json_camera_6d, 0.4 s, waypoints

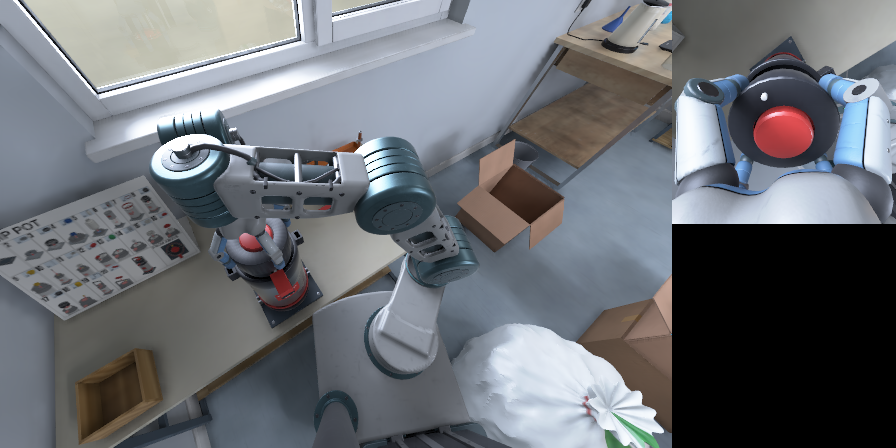R -168 37 520, 0 54 84, 69 61 -39, 123, tips 0 -70 158, 71 0 158, 0 72 158, -72 0 158. Base. Camera 783, 0 -54 -84
{"arm": {"position": [-0.168, 0.037, 0.520], "rotation": [0.720, -0.587, 0.370, 0.693, 0.606, -0.390], "gripper": 0.123, "thumb": [0.000, -0.070, 0.158], "index": [0.071, 0.000, 0.158], "middle": [0.000, 0.072, 0.158], "ring": [-0.072, 0.000, 0.158]}, "base": [0.000, 0.000, 0.000]}

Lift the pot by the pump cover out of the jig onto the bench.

{"arm": {"position": [-0.169, 0.038, 0.522], "rotation": [0.729, -0.578, 0.367, 0.685, 0.614, -0.393], "gripper": 0.109, "thumb": [0.000, -0.048, 0.158], "index": [0.034, 0.001, 0.155], "middle": [0.000, 0.035, 0.156], "ring": [-0.034, 0.001, 0.155]}, "base": [0.000, 0.000, 0.000]}
